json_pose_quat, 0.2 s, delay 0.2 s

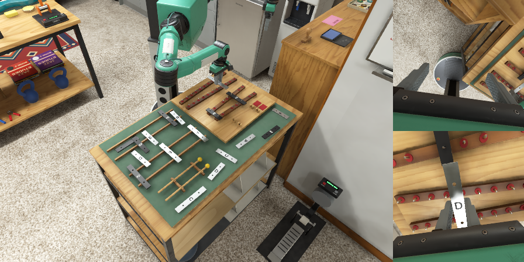R 363 -299 93, 0 -1 -100, -45 -89 1, 23. L 550 33 309, 0 0 -100, 0 -100 0, 110. Base. Camera 643 -1478 1054, -22 62 -76, 94 33 0
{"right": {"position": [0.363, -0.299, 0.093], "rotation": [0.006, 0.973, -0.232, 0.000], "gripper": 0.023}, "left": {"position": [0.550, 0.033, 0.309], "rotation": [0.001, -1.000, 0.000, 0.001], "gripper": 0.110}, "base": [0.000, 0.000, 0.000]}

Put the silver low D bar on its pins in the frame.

{"right": {"position": [0.379, -0.202, 0.080], "rotation": [0.000, 0.972, -0.236, -0.003], "gripper": 0.015}, "left": {"position": [0.550, 0.034, 0.309], "rotation": [0.001, -1.000, 0.000, 0.002]}}
